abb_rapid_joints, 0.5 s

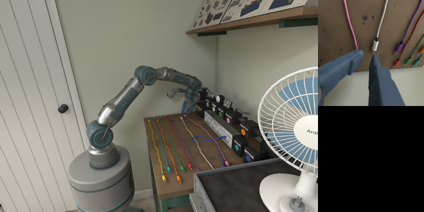R joints -22 43 70 21 77 -67, 589 314 54, -26 27 -93, -95 10 29, 19. Torso joints 59. Base. Camera 268 -860 568, 11 93 -35, 99 -14 -7
MoveAbsJ [-21.8,43.1,69.6,20.6,76.7,-66.8], vmax, fine, tool0;
g_MoveTo 19.0;
Set_torso [59.2];
Set_base [0.0,0.0,0.0];

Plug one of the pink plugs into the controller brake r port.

MoveAbsJ [-26.8,55.7,45.4,5.7,96.6,-80.0], vmax, fine, tool0;
Set_base [0.0,0.1,0.0];
